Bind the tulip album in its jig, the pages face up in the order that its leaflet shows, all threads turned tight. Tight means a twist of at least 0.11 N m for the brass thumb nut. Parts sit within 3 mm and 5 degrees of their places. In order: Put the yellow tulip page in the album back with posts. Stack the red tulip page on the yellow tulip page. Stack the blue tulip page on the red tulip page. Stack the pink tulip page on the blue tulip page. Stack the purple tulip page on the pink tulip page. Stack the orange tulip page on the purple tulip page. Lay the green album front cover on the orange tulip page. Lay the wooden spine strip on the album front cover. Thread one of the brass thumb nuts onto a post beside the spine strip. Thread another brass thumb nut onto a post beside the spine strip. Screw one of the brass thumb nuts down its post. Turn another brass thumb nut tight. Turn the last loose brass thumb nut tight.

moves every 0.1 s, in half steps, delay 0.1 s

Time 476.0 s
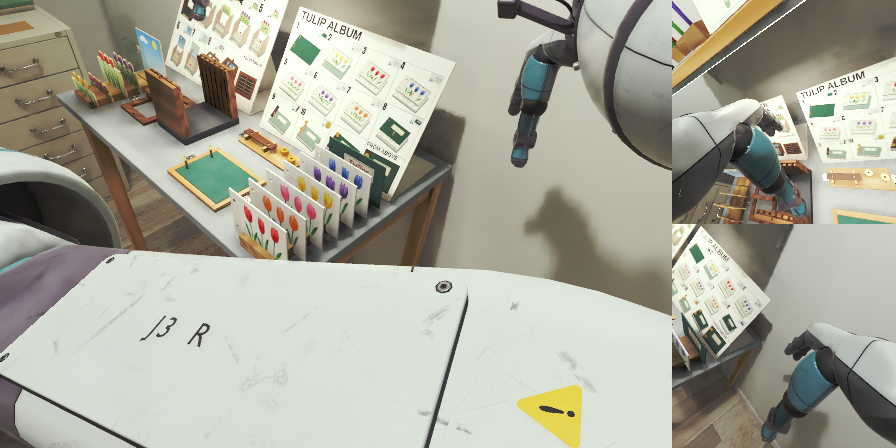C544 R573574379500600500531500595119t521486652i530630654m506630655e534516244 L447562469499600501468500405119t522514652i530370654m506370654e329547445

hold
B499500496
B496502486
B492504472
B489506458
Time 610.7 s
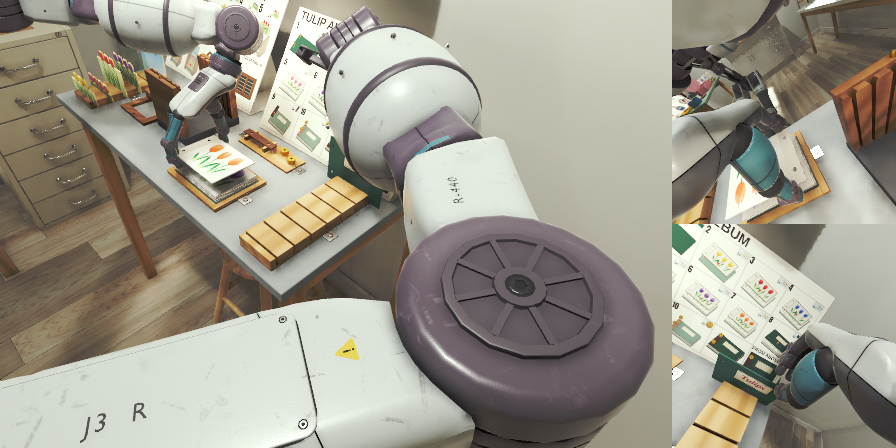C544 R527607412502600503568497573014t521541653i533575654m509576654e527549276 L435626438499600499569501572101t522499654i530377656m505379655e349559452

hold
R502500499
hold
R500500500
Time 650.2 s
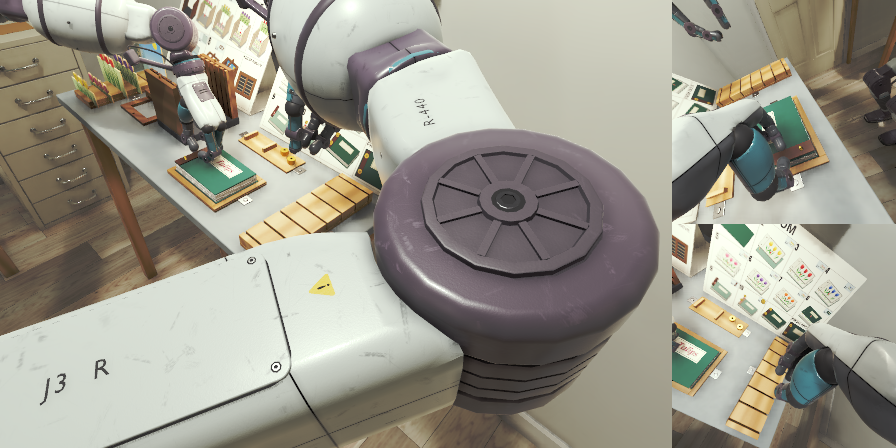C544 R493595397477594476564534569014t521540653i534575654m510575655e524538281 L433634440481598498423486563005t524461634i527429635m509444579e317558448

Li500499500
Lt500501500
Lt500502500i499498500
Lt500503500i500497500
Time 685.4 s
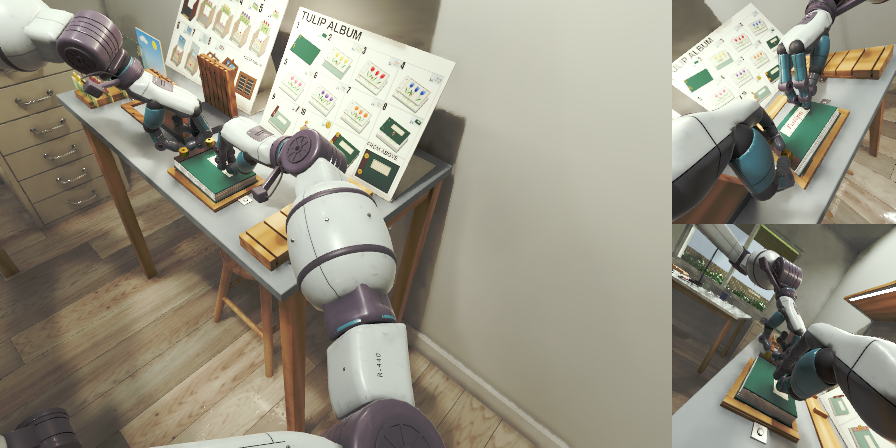C544 R454626420458582539440442556000t521551653i534564655m509564655e518614278 L427628435500600500404500471004t524460634i527428636m509444579e287564437

hold
hold
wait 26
L500500500
L500502500
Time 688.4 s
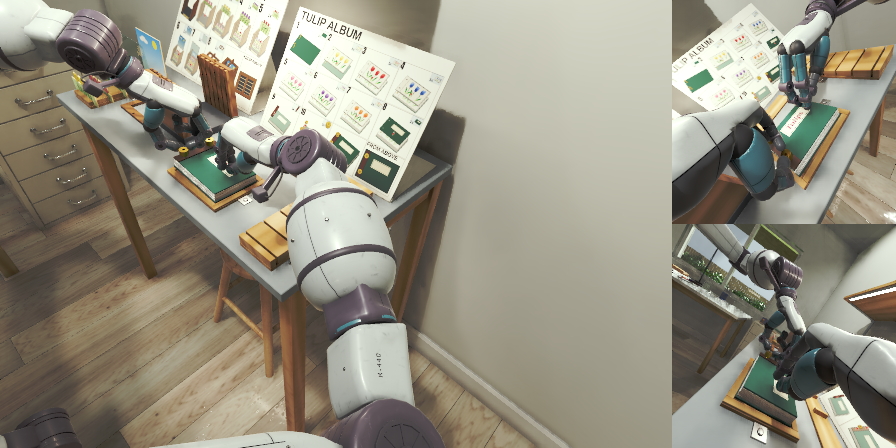C544 R454626420458582539440442556000t521551653i534564655m509564655e518614278 L427628435500600500404500471004t524460634i527428636m509444579e287564437

L500504500
L500506500
L500510500
L500510500
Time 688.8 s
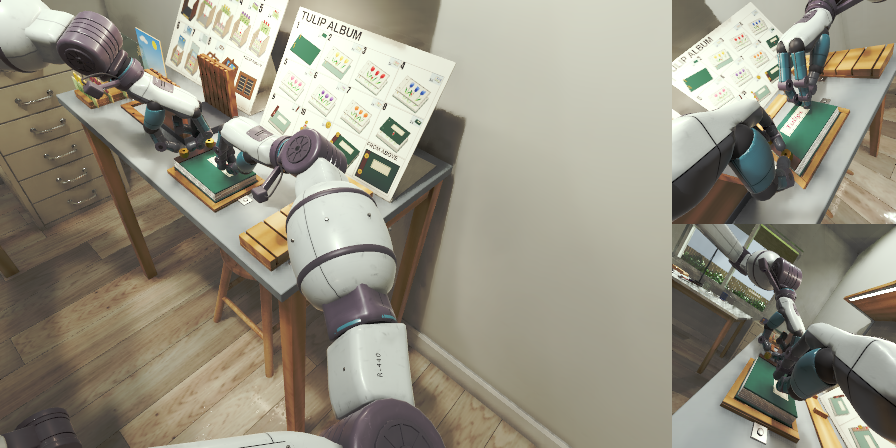C544 R454626420458582539440442556000t521551653i534564655m509564655e518614278 L427629436500600500404500471004t524461634i527428636m509444579e287564437

L500508500
hold
L500500500
hold
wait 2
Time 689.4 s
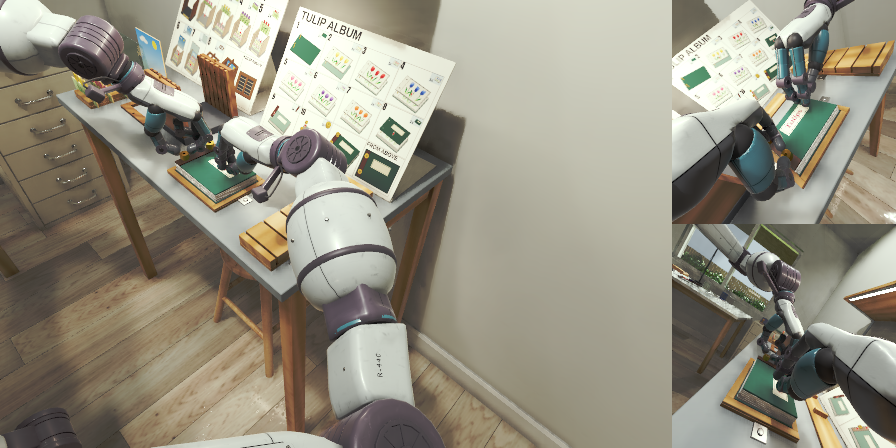C544 R454626420458582539440442556000t521551653i534564655m509564655e518614278 L427630436500600500404500471005t524461634i527428636m509444579e287564437

hold
hold
hold
hold
hold
hold
hold
hold
hold
hold
hold
hold
hold
hold
hold
Li501505498
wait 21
Lt500495498i500503499
Lt500499500i500501500
Lt500501500i500499500
hold
Lt500502500i500498500
Lt500503500i499494500m500501505
Lt500505500i499492500m500500507
Lt500507500i499490500m500500507
Lt500504500m500500507
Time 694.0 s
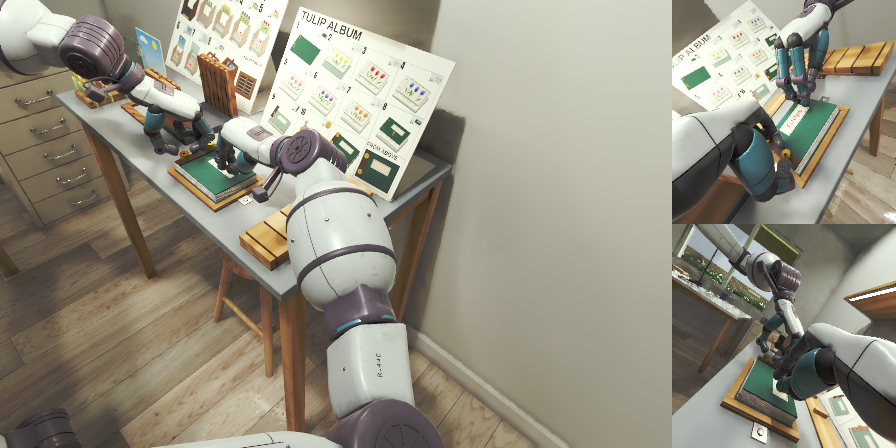C544 R454626420458582539440442556000t521551653i534564655m509564655e518614278 L427630436500600500404500471014t524466634i526420636m509444585e288564437

Lm500501506
R499500503 L500496500m500501505
R489502511 L500482500t500503499i499496499m500501503
R479504518 L497470499t500507499i499493499
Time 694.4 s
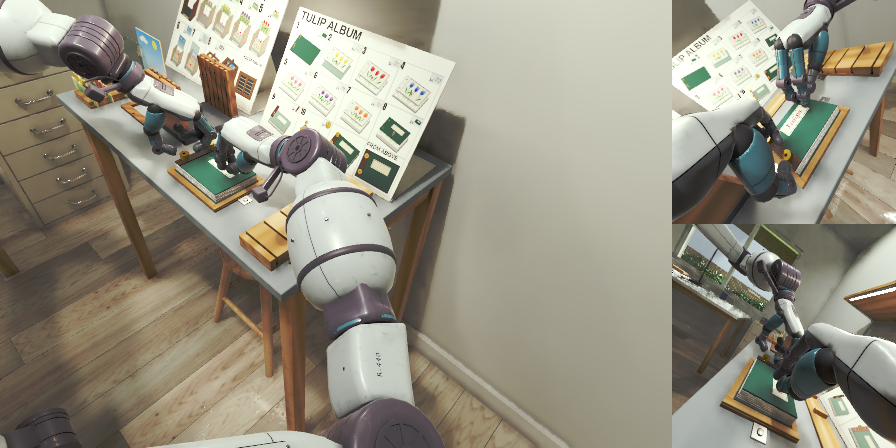C544 R453626421458582539440442556000t521551653i534564655m509564655e518614279 L427628436500600500404500471018t524469634i526415636m509445592e287564437

R477508518 L485472496t499510503i498490503
R483510516 L470478491t497511510i498492508
R488512512 L458486488t496510515i497489515
R492510508 L452492486500502500500t498509515i498494515
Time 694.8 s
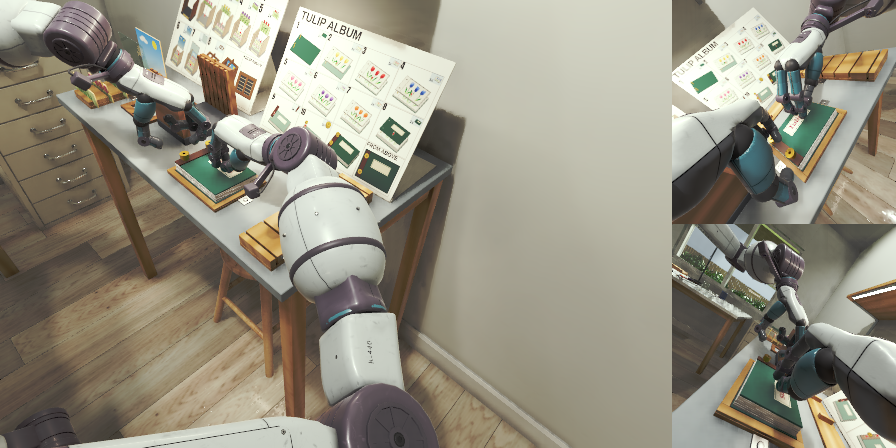C544 R449628425458582539440442556000t521551653i534564655m509564655e516615283 L421624434500600500404500471037t521481643i523403644m509446592e281565433

R497506503 L451496486t501506510
L452496486i500497504
L457496486t502500501
L465496489t500501501
